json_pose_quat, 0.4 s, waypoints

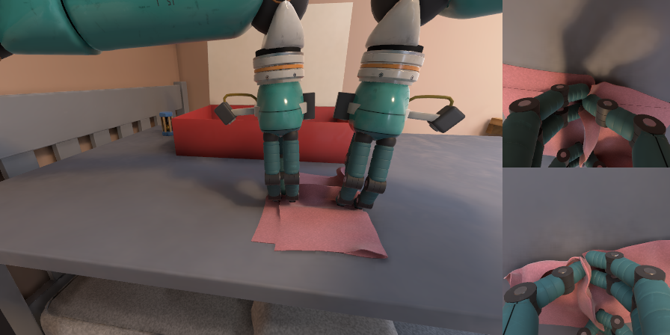R 474 -86 814, -2 9 -100, -99 13 3, 0, tips 0 -8 142, 12 7 143, -12 8 144. L 475 5 814, -3 -9 -100, 100 -1 -3, 0, tips 0 5 141, 12 -5 143, -12 -6 144. Base. Head 8 22. Camera 189 13 965, 92 13 -37, 14 -99 0
{"right": {"position": [0.474, -0.086, 0.814], "rotation": [0.025, -0.657, 0.752, 0.040], "gripper": 0.000, "thumb": [0.000, -0.008, 0.142], "index": [0.012, 0.007, 0.143], "middle": [-0.012, 0.008, 0.144]}, "left": {"position": [0.475, 0.005, 0.814], "rotation": [0.023, 0.711, 0.701, -0.043], "gripper": 0.000, "thumb": [0.000, 0.005, 0.141], "index": [0.012, -0.005, 0.143], "middle": [-0.012, -0.006, 0.144]}, "base": [0.000, 0.000, 0.000], "head": [0.138, 0.384]}

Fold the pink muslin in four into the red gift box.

{"right": {"position": [0.471, -0.086, 0.811], "rotation": [0.022, -0.657, 0.752, 0.042], "thumb": [0.000, 0.007, 0.135], "index": [0.012, -0.004, 0.139], "middle": [-0.012, -0.003, 0.139]}, "left": {"position": [0.472, 0.005, 0.811], "rotation": [0.021, 0.712, 0.701, -0.045], "thumb": [0.000, -0.009, 0.134], "index": [0.012, 0.006, 0.139], "middle": [-0.012, 0.006, 0.139]}}
